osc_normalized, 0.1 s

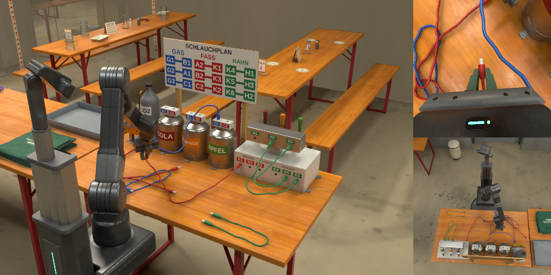R 542 226 66, 22 35 -91, 85 -52 0, 14. Base. Camera -946 -1060 1099, 76 48 -43, 53 -85 -1

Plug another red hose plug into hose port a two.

[-0.080, 0.015, 0.119, -0.103, 0.042, 0.107, 1.00, 0.000, 0.000, 0.000]
